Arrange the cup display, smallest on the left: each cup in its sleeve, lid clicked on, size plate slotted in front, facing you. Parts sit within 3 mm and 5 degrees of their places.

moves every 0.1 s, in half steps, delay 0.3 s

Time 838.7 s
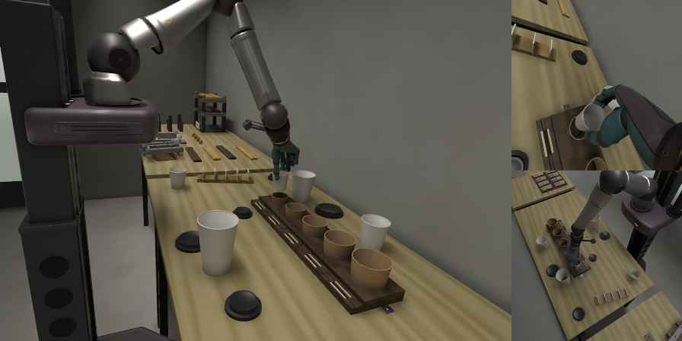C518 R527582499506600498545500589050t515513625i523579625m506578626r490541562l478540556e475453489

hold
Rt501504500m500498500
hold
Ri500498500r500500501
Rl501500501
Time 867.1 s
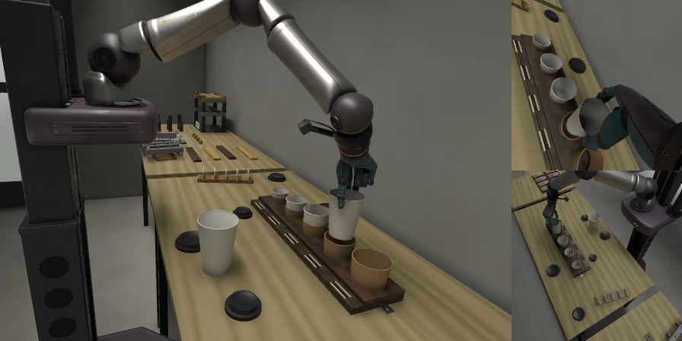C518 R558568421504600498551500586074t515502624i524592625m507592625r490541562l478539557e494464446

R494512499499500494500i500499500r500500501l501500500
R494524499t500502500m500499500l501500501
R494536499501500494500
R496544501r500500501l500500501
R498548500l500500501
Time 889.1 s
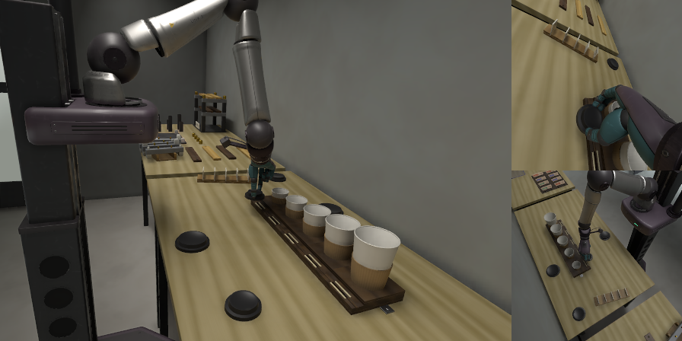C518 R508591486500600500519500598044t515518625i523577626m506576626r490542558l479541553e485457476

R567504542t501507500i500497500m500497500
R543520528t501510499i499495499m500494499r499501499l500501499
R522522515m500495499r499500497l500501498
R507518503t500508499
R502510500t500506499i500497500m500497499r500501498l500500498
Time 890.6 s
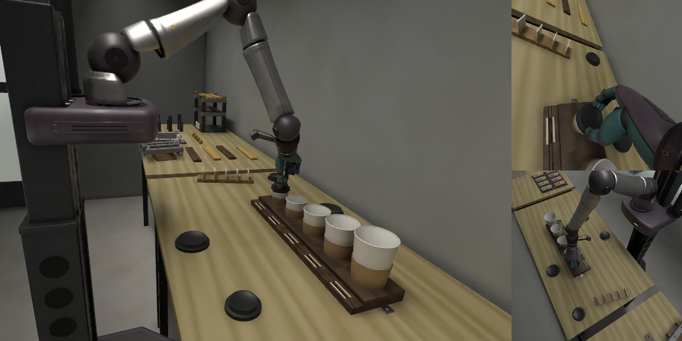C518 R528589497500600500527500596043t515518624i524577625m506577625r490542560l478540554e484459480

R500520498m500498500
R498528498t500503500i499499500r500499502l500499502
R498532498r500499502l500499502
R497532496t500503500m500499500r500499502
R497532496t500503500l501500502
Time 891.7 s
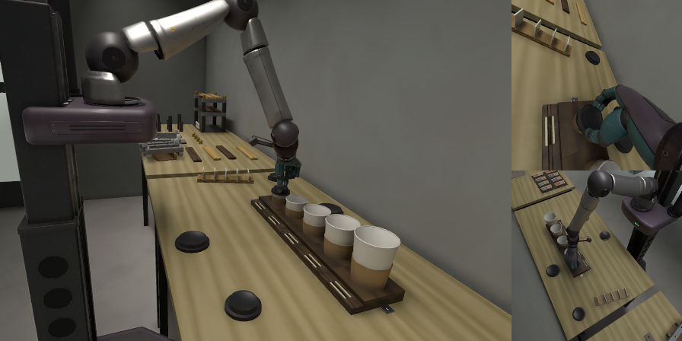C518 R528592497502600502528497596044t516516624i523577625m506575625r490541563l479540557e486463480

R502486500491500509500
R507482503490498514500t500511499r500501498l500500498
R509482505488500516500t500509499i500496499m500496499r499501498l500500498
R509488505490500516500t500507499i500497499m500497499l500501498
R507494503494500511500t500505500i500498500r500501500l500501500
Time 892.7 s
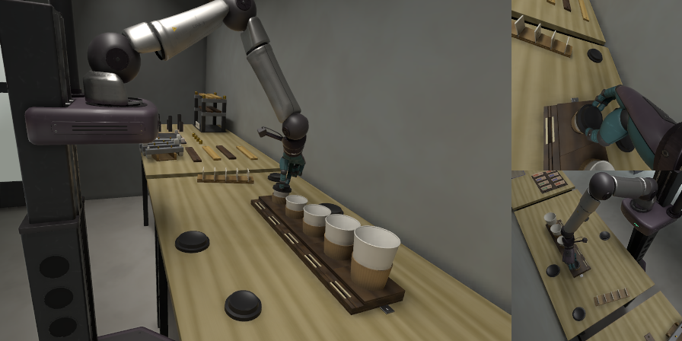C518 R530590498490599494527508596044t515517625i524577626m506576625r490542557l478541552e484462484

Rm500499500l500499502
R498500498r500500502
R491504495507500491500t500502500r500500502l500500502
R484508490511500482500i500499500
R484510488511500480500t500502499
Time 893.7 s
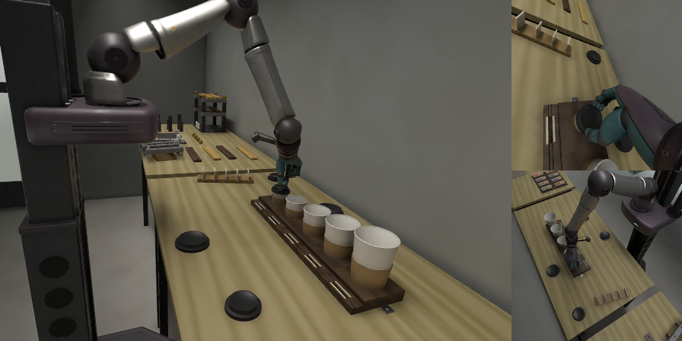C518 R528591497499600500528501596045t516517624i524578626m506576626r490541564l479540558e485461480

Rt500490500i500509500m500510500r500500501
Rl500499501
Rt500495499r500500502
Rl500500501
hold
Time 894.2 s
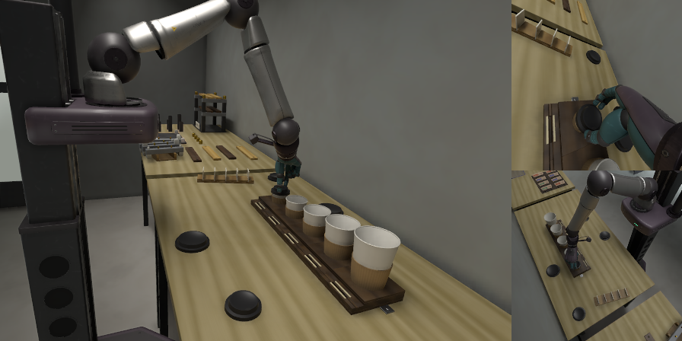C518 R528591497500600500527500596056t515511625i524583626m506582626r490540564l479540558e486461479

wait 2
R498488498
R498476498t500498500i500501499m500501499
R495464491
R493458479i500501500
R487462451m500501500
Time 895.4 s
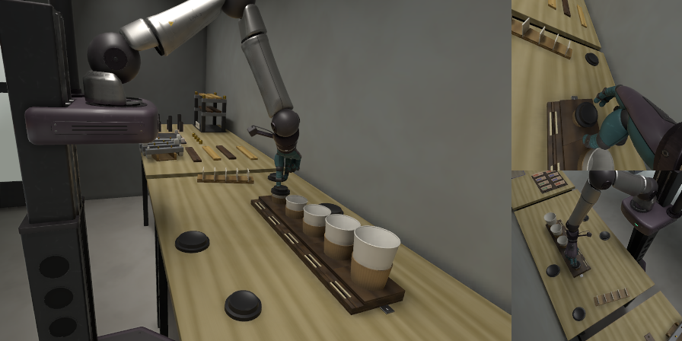C518 R526584491501600500527500596069t515505624i524589625m507589625r490540566l478539559e483455476

R470512355
R468514355500504500500
R468516357500506500500
R470516357
R470518357498506502500
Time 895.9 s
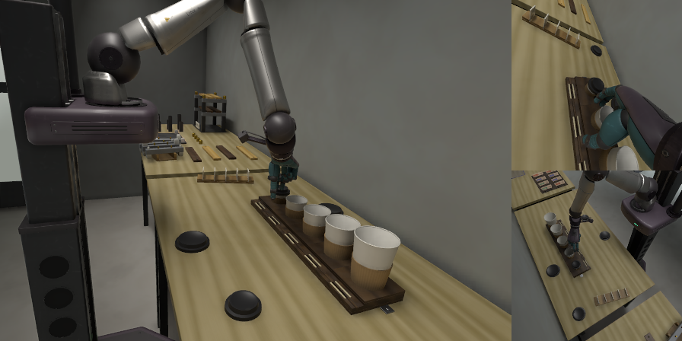C518 R520584464501600500528499596069t515505624i524588625m507589625r490540566l478539559e488454463

R470520357498506502500
R468520357
R468520357500504500500
R466520359
R466522359
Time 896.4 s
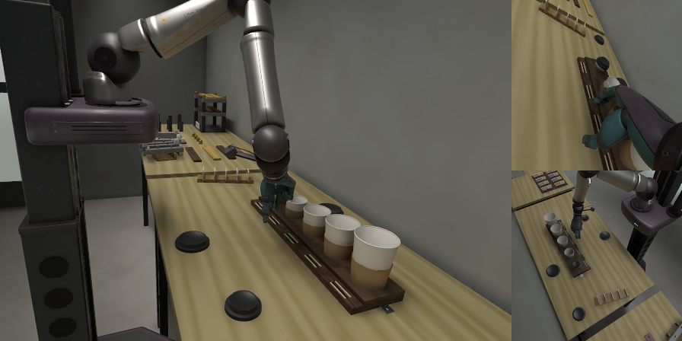C518 R514588434500600500532500595069t515505624i524588625m507589625r490540566l478539559e493460447

R466522359
R464524360
R463526364
R464528370
R469528391
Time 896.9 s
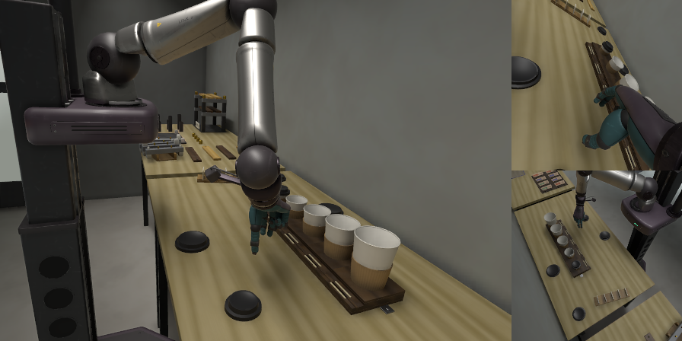C518 R508592405500600500534500594069t515505624i524588625m507589625r490540566l478539559e495470428

R475528415
R482526446
R490524471
R495518491
R498512498
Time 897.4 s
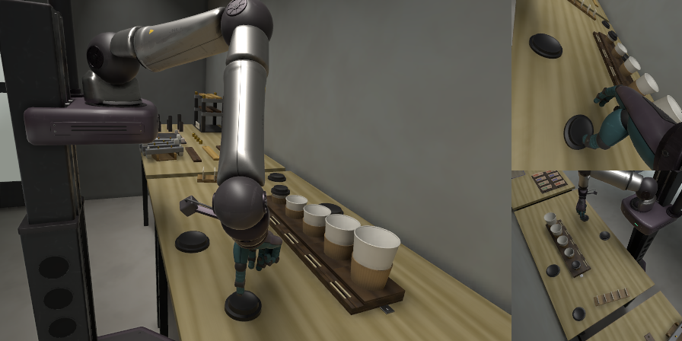C518 R502598380500600501534499594069t515505624i524588625m507589625r490540566l478539559e493481410

hold
hold
hold
hold
hold
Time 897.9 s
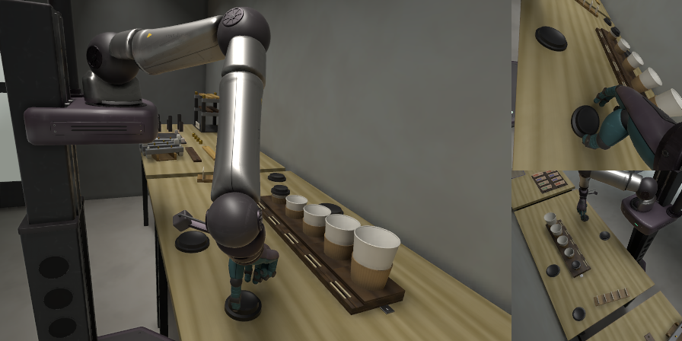C518 R501602376500600500534500594069t515505624i524588625m507589625r490540566l478539559e492485407

hold
R497498505
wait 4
R498504500t500504500i500499500m500499500
R498512500t500508500i500497500m500496500r500500499l501500499
R498520500t500503500i500499500m500499500r500499500l501500500
R498522500t500506500i500496500m500496500r500500499l500500499
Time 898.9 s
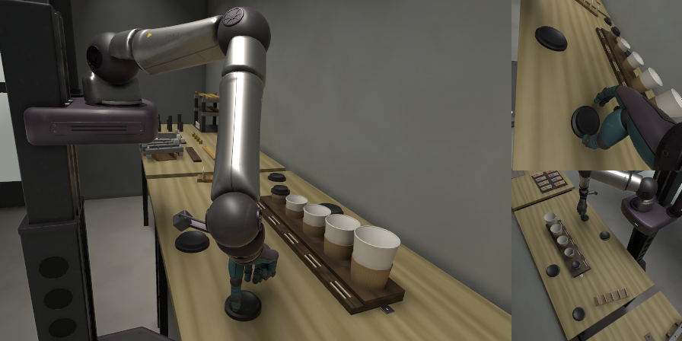C518 R501602377500600500534500594069t515505624i524588625m507589625r490540566l478539559e492485407

R496520501i500495500m500495500r500500501l500500501
R496516501
Rt499500500i499500500m499500500
Rt500505500i500498500m500498500r500500499l500500499
Rt500509500i500496500m500496500r500500497l500500497
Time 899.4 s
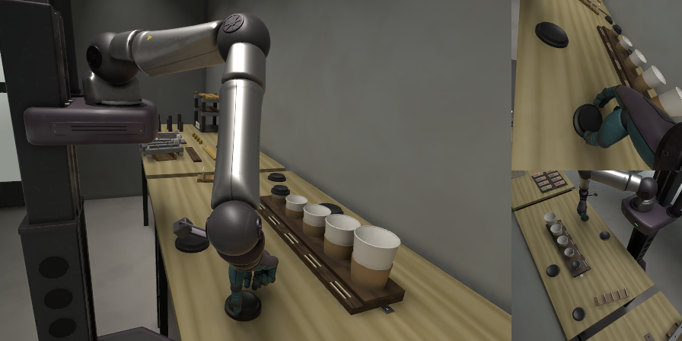C518 R501605376500600500534500594059t515511624i524585625m507586625r490540565l479539559e492488406

Rt500510499
Rt500512498i499494499m500494499r500500497l501501497
R498498502t500512499m500494499r500500497l501501498
R498488502t501510499l501501498
R499476506t501508499i500496500m500496499r500500497l500500498
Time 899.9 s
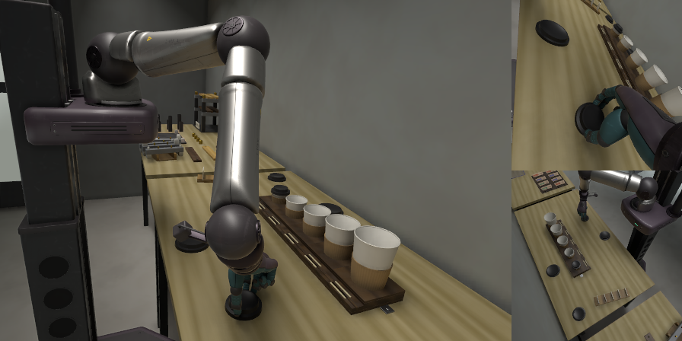C518 R501607376500600500534500594052t515514624i524582626m506582625r490540564l478539557e492489406

R503460520t501506499i500497500l500500498
R512450541t501505500i500498500m500498500r500501498
R523444571t500504500
R533444596t500505500
R538446616t500507499i500497500m500497499
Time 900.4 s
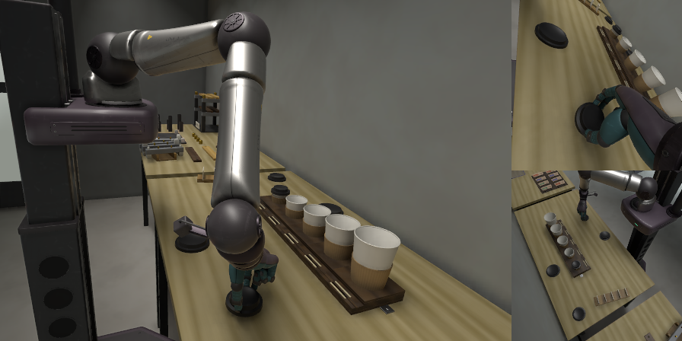C518 R501604377500600500534500594052t515515624i524582625m506582625r490540560l479540554e492487407

R541450625t500508499m500496499r499501499
R542454629
R542458631i499496500l500501499
R543460633
R544460633
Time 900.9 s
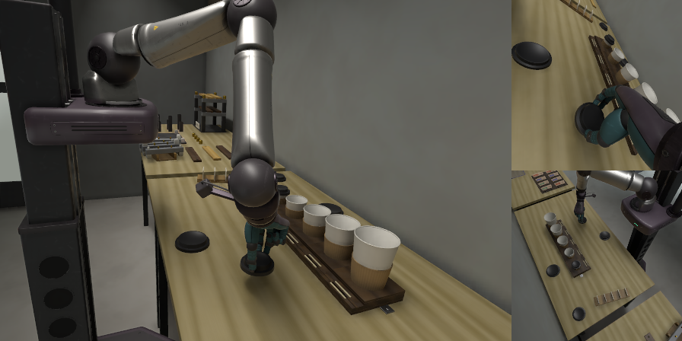C518 R508593396500600500534500594052t515515624i524582625m506582625r490541559l479540553e495473423

R544464633t501506500
R546466633
R546470633500498500500
R549472634
R549476634
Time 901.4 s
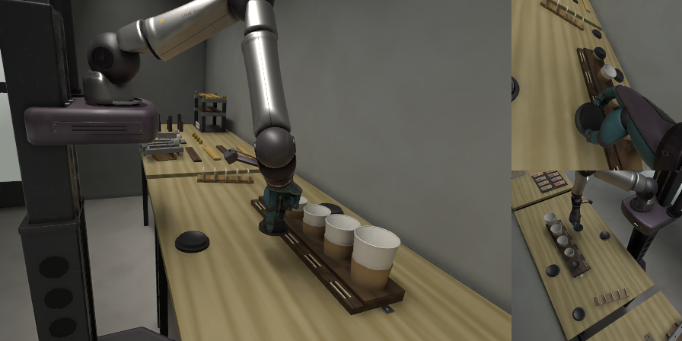C518 R517585423500600500534500594052t515515624i524582625m506582625r490542558l478541552e493462442

R553480634
R552490630
R551498624
R547510606502498500500t500507499i500497500m500497500l500500501
R539518583
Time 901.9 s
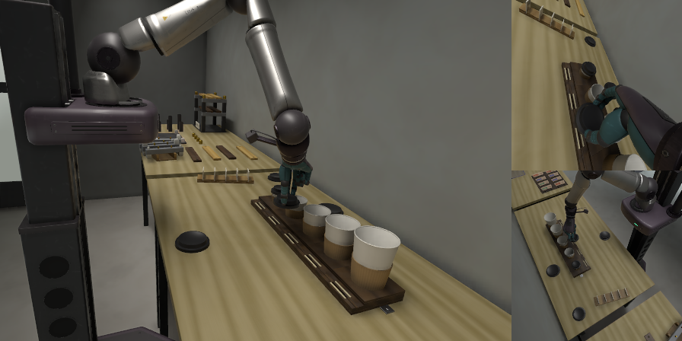C518 R528580450500600500533501594052t516514625i524581625m506581625r490542558l478541552e489455459

R524524551
R512524526r500500501
R503518510500500498500
R500512502t500505500l501499500
Rm500497500
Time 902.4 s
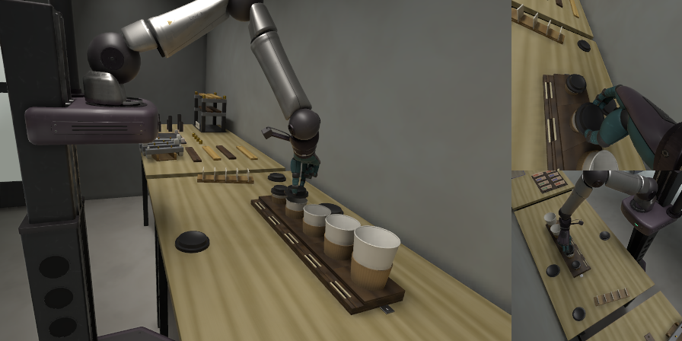C518 R537582471499600500532500595052t515514624i524582626m506582625r490542558l478541553e488458469

Rl501499501
Ri499498500
hold
hold
hold
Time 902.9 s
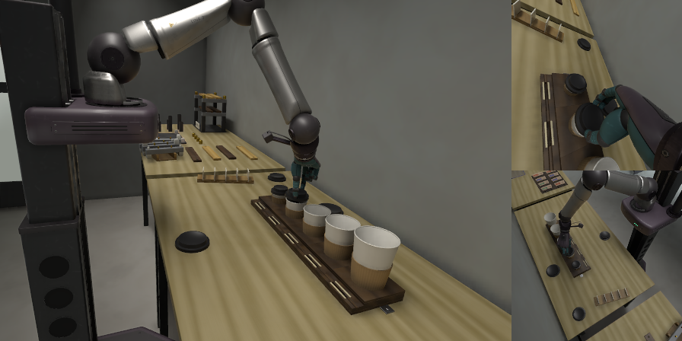C518 R538585472500600500532500595052t515514625i524581626m506581625r490542559l478540553e489460470

hold
R499500496
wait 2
R497498496
hold
R498498498
hold
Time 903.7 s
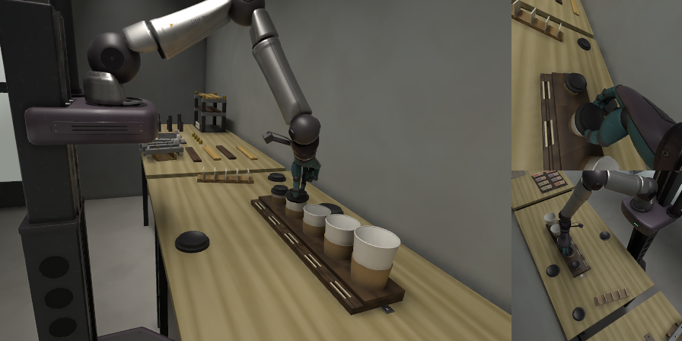C518 R538585472500600500532500595052t515514625i523582626m506582626r490542559l479540554e489461469

R498502498
R497506496500500498500
R497512496
R499516496
R500522498
R500528498
R498530500
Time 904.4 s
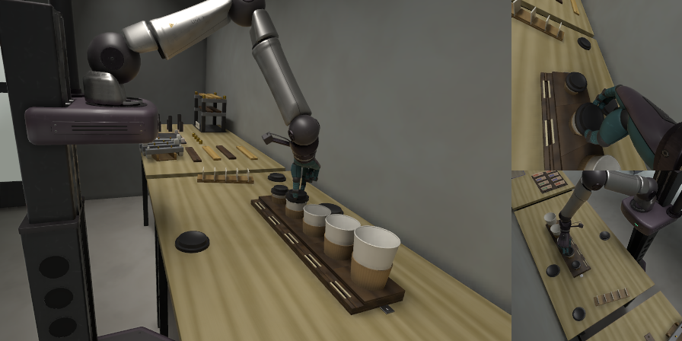C518 R538586472501600500532500595052t515514625i523582626m506582626r490542559l479540554e490461469

R498532498t500507499l500501499
R498532498498500500500t500510499i500496500m500496500r500500499
Rt500513498i500495499m500496500r500501498l500501498
Rt500514499r500501498
Ri500495500m500496501r500501498l500501498
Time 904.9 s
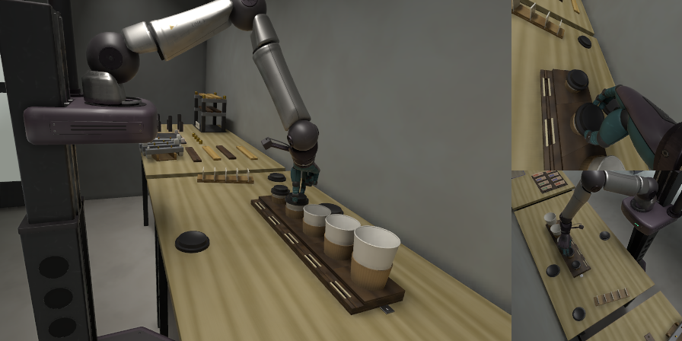C518 R538588472502600500532499595053t515513624i523581625m506581624r490542559l478540554e491464469

R495520497
R495502497
R498492498497500505500
R502484502495500509500
R507482505494500513500t500512499r500500499
R509484507492500515500t500508499i499495499m500495499
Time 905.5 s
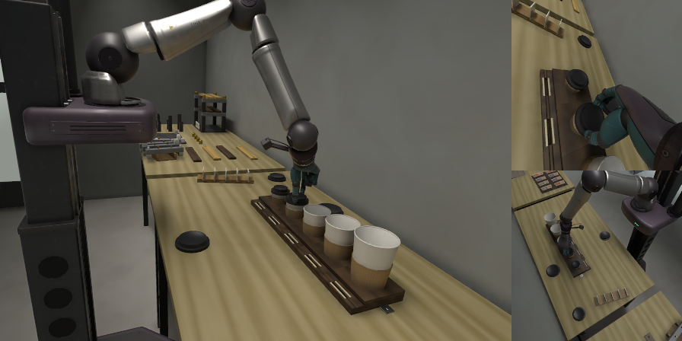C518 R538588472502600500532499595053t516513624i524581625m507581624r490543557l478542551e491464469

R509488503492500513500t501506499i499497499m500496499
Rt501504500i499497500m500497500r500500501l501499501
Rt501504500i500498500m500498500r500499503l501499502
Rr500499504l501498503
Rt500506500i500497500m500497499
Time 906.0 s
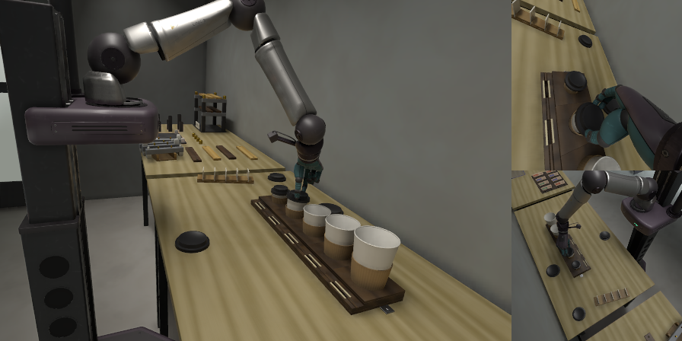C518 R539586472495600497532505595052t515515624i524581625m507582625r490543556l478542551e490463472

Rt500507499r500500501
Rm500496499r500500499l500501500
Rl500501499
R498500498
R491504497505500493500
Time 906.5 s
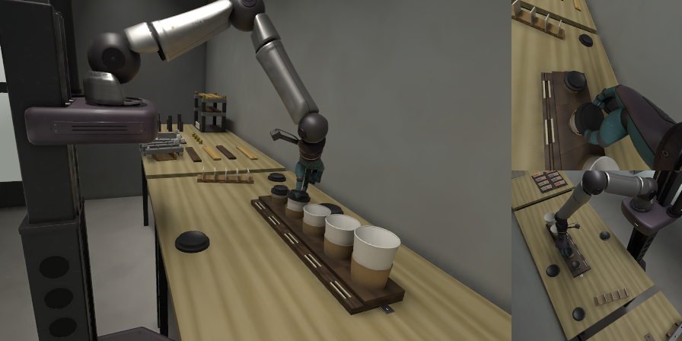C518 R540586472492600495532508595053t515514625i524581625m507581625r490542560l478540554e490463473

R485508494508500485500
R485510492507500483500
R489510494506500487500t500505500m500497500
Rt500502500i500499500m500499500
R496502499t500499500i500501500m500501500
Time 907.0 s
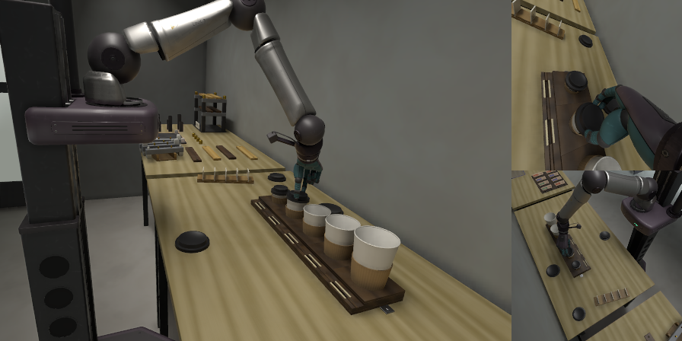C518 R539587472497600497532504595052t515514624i524582625m507581625r490542559l478541553e490463471

Rt500497500i500504500m500503500
Rt500495500i500506500m500505500
Rt500489500i500509500m500510500r500499503l500500502
Rt500491500i500506500m500507500r500499505l500500503
R500498498t500494500l501498505
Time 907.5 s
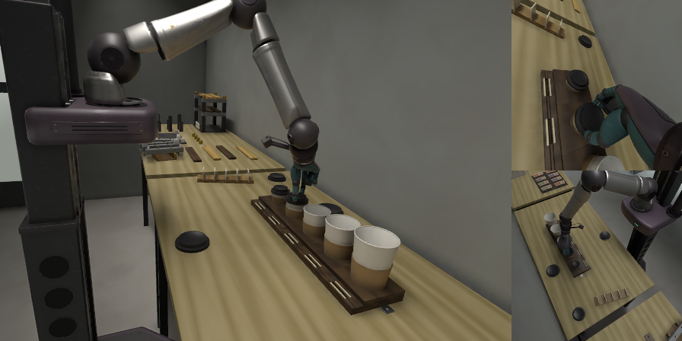C518 R538588472501600499532501595057t515512624i524584625m507583625r490542559l478541553e490462469

Rr500499504l501498503
Rr500500502l501499503
Rr500500502
hold
Rl500500501
hold
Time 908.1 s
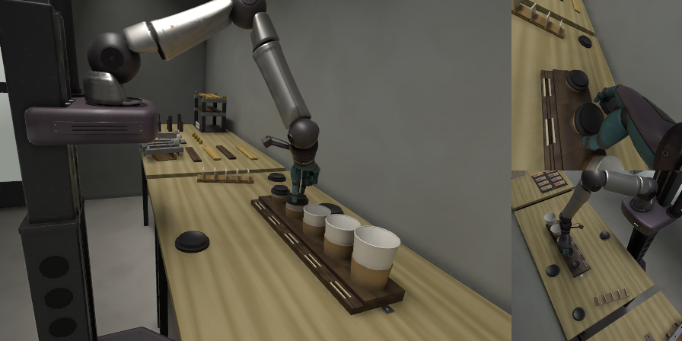C518 R538588471501600499532501595074t515502624i524591626m507591625r490540565l479539559e490462469

hold
R498490500
R498480500t500499500i500502500m500502500
R497468505
R496464513
R496470537t500499500
R495478563
R496490594
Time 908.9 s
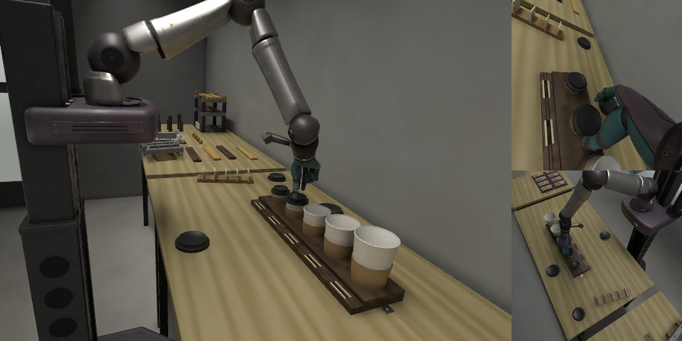C518 R538584472501600499532500595076t515501624i524592626m507593625r490540566l479539560e489461469

R495498616
R496506630500498500500
R494510636502496500500
R492514637502494500500
R492514637502494500500
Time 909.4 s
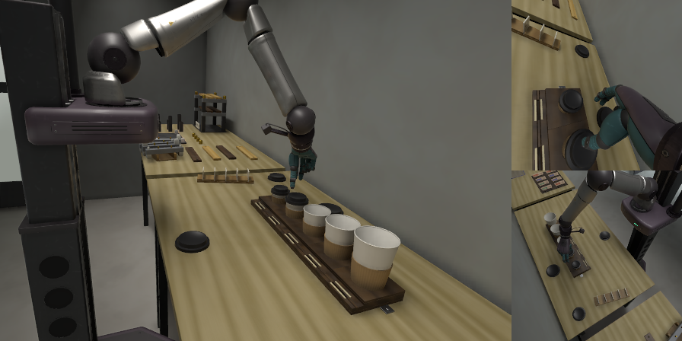C518 R537581488501600499532501595077t515501624i524593626m507593625r490540566l479539560e485457476

R492516637500494500500
R492518637500492500500
R492520637500492500500
R490520635502492500500
R488522635502494500500
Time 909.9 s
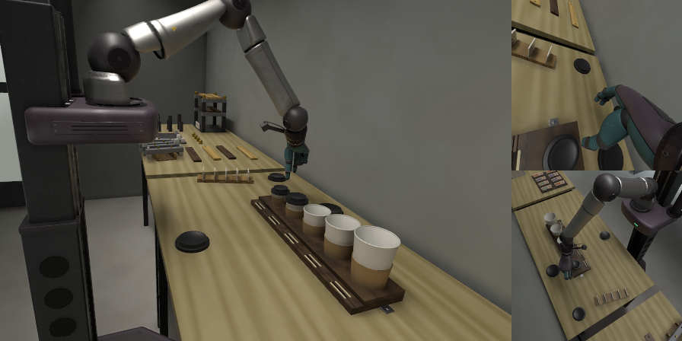C518 R537585517500600499528500596077t515501624i524593626m507593625r490540566l479539560e481461488

R488522635502494500500
R488526633
R488528633502496500500
R485532630
R484536622
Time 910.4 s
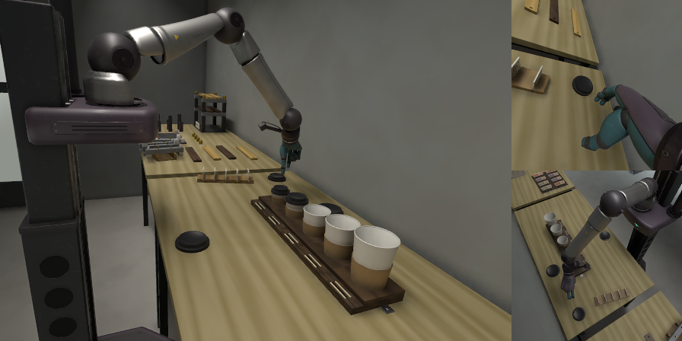C518 R535589545500600500523500597077t515501624i524593626m507593625r490540566l479539560e476470501

R485538603
R488538581
R491532550
R495528523
R497518507
